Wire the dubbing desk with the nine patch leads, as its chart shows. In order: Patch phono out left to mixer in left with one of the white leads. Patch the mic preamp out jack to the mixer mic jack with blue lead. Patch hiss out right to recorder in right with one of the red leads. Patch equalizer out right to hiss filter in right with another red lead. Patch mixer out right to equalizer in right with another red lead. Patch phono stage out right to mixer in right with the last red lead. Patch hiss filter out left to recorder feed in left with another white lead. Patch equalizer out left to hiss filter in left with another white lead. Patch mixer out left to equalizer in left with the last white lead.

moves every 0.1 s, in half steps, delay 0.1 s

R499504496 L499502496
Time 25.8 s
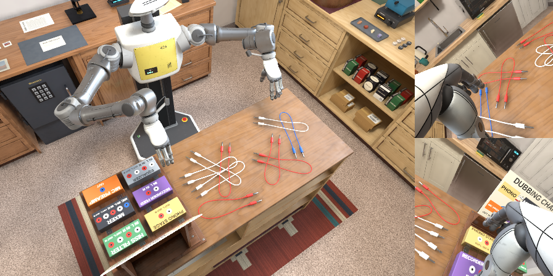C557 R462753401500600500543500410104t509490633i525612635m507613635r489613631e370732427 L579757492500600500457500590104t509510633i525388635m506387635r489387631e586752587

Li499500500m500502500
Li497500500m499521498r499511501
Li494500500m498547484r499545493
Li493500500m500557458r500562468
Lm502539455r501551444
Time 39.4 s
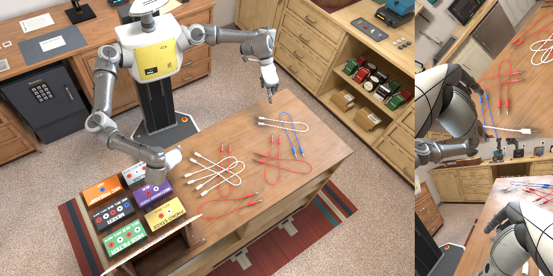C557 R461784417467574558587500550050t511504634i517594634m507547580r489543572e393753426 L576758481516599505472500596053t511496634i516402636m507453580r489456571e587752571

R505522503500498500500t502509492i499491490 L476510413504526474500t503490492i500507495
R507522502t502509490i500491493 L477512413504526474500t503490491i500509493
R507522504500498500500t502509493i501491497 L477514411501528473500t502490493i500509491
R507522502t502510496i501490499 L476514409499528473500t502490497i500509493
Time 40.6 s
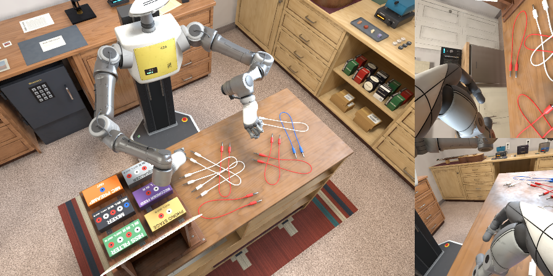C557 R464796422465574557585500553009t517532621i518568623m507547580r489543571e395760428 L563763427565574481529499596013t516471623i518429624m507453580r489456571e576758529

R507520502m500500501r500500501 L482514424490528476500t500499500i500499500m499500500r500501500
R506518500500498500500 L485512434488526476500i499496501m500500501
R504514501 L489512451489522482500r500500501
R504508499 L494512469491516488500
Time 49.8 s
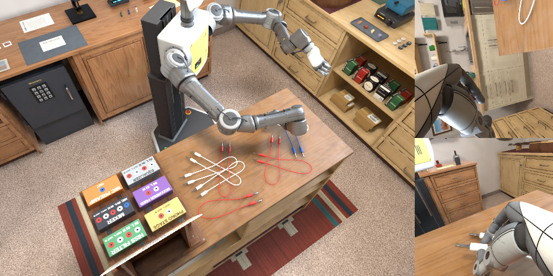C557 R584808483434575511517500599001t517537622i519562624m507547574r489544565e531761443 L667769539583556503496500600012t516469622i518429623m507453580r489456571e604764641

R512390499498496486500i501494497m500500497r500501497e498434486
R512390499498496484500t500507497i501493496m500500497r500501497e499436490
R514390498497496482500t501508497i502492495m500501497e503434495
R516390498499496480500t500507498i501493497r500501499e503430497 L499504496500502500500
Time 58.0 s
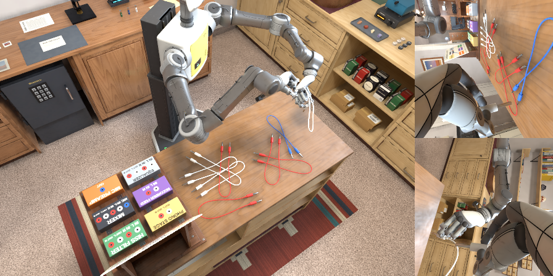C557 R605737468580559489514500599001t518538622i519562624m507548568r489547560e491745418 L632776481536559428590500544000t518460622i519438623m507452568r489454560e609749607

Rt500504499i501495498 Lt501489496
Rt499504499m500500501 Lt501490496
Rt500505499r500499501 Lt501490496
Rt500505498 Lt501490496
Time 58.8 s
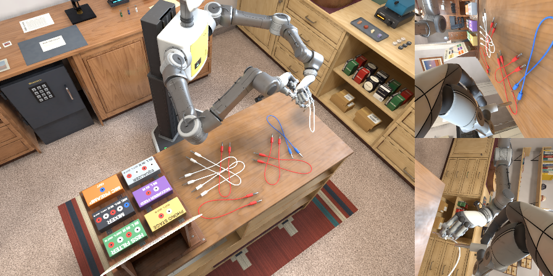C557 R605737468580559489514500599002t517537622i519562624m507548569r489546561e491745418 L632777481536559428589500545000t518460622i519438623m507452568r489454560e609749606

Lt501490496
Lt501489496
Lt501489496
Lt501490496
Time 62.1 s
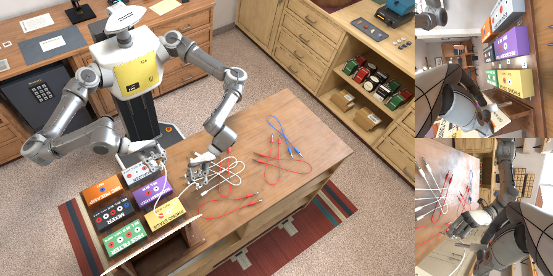C557 R452740372558559444569500572002t517537622i519562624m507548569r489546561e329746396 L485775368494559420600500493000t518460623i519438623m507452568r489454560e532748485

Lt500490496 B491478475
Lt500489496 B496489487
Lt500489496
Lt500489496
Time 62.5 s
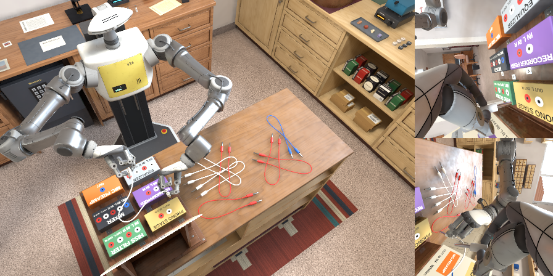C557 R433739368555559441574500568002t517537622i519562624m507548569r489546561e316746398 L466774361489559420599499486000t518460622i519438623m507452568r489454560e523748477

Lt500489496
Lt500489496
Lt500489495
Lt500489495
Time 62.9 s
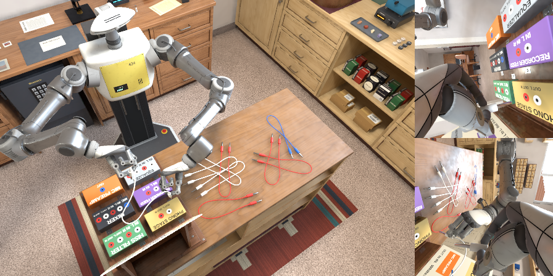C557 R434739368554559441574500567002t517537622i519562624m507548569r489546561e316746398 L467774362489559420599500486000t518460623i519438623m507452568r489454560e523748477

Lt500489496
Lt500489496
Lt500489496
Lt500489495
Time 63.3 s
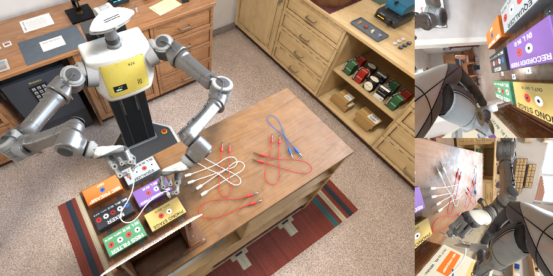C557 R434740368554559441574500567002t517537622i519562624m507548569r489546561e316746398 L467774362489559420599500486000t518460622i519438623m507452568r489454560e523748477

Lt500489495
Lt500489496
Lt500489496
Lt500489496
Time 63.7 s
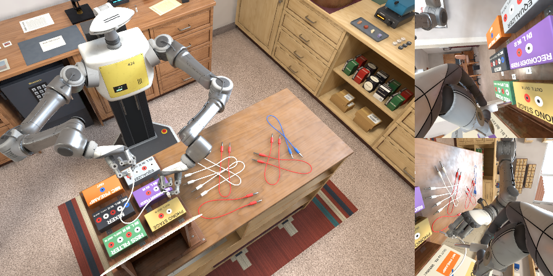C557 R434739368554559441574500567002t517537622i519562624m507548569r489546561e316746398 L467774362489559420599500486000t518460622i519438623m507452568r489454560e523748477

R504504499 L503504497t500489495
R497516495 L500514492t500489495
R484534488500498500500 L497528482500502500500t500489496
R472552480500496500500 L493540475t500489496
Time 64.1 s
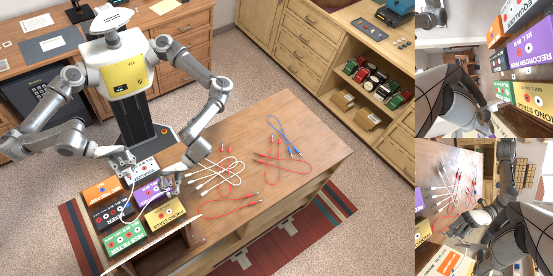C557 R433741368555559441574500568002t517537622i519562624m507548569r489546561e314747399 L466776361489559420599500486000t518460622i519438623m507452568r489454560e521750476

R465566476 L492544471500502500500t500489496
R462574475500498500500 L493548473500502500500t500489495
R462572475500496500500 L498548478500502500500t500489495
R470560481 L500544485498502501500t500489496
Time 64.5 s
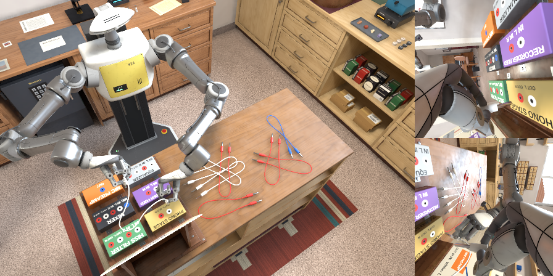C557 R426754363556559442572500569002t517537622i519562624m507548569r489546561e306754403 L464784356487559420599500484000t518460622i519438623m507452568r489454560e516756472

R480544487 L502540493t500489496e503512503
R490526492 L505528497t500489496e508504506
Lt500489495e510496506
R501504498 L503506497t500489495
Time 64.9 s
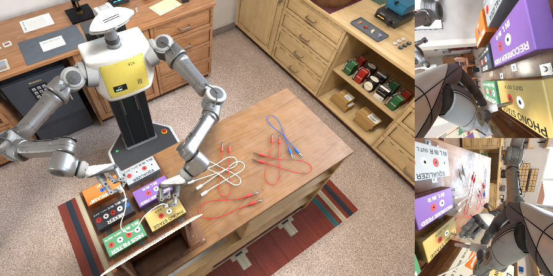C557 R421762361557559442571500570002t517537622i519562624m507548569r489546561e303756405 L464791355487558420599500483000t518460622i519438623m507452568r489454560e515759472

R503502497 Lt500489496
Lt500489496
Lt500489496
L505504497t500489495
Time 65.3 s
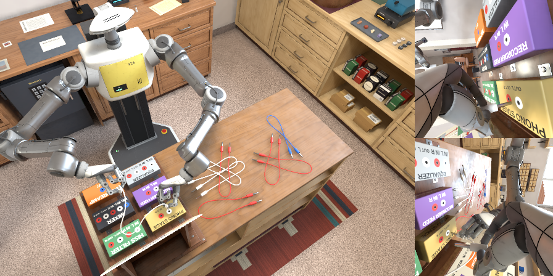C557 R421762361557559442571500570002t517537622i519562624m507548569r489546561e304756405 L464791355487558420599500484000t518460622i519438623m507452568r489454560e515759472

R508502500 L507502496t500489495
L507502496t500489496
Lt500489496
L505504497t500489496
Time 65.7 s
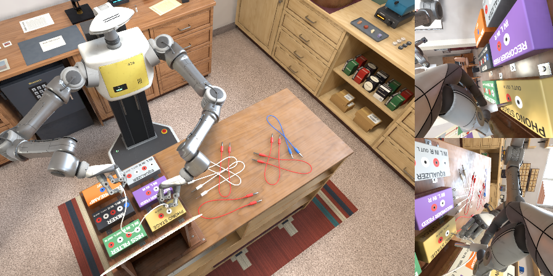C557 R422762361557559442571500570002t517537622i519562624m507548569r489546561e304756405 L464791355487558420599500484000t518460622i519438623m507452568r489454560e515759472

Lt500489495
Lt500489495
Lt500489495
L506510498495500503500t500489496
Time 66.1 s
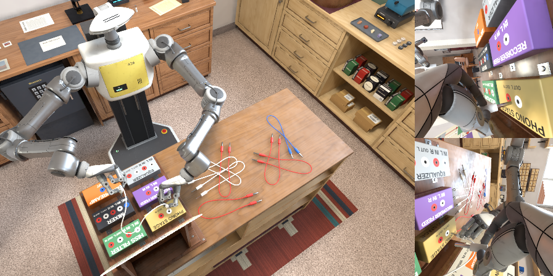C557 R422762361557559442571500570002t517537622i519562624m507548569r489546561e304756405 L464791355487558420599500484000t518460622i519438623m507452568r489454560e515759472

L506514500489500507500t500489496
L507516502488500509500t500489496
L506514500487500507500t500489495
L506516498t500489495
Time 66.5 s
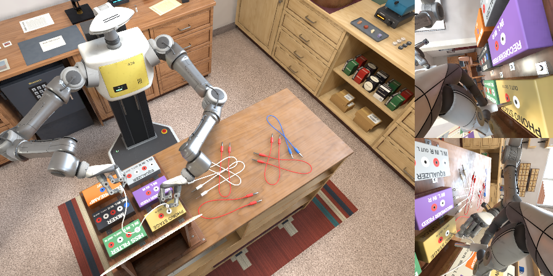C557 R422762361557559442571500570002t517537622i519562624m507548569r489546561e304756405 L465792356484553416599503483000t518460622i519438623m507452568r489454560e516765475

L505516497496500501500t500489495
L503514495t500489496
L503518497t500489496
L505520497t500489496
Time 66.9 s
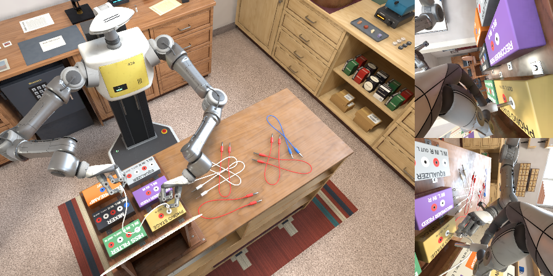C557 R422762361557559442571500570002t517537622i519562624m507548569r489546561e304756405 L465795355484550415599504483000t518460622i519438623m507452568r489454560e516767475

L505518497t500489495
L503512497t500489495
R504502499500498500500 Lt500489495
Lt500489496
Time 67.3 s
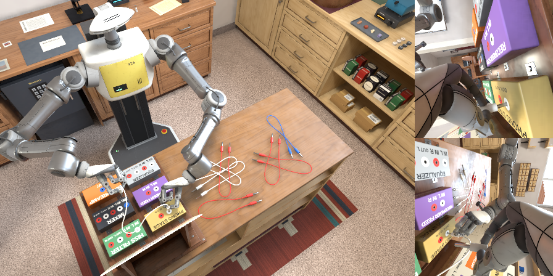C557 R422762361557559442571500570002t517537622i519562624m507548569r489546561e304756405 L465797356484550415599504483000t518460622i519438623m507452568r489454560e516769475

Lt500489496
Lt501484493i503514493m500500501r500500501
L505508497t502473485i505524484
L505512497t504465478i506531476
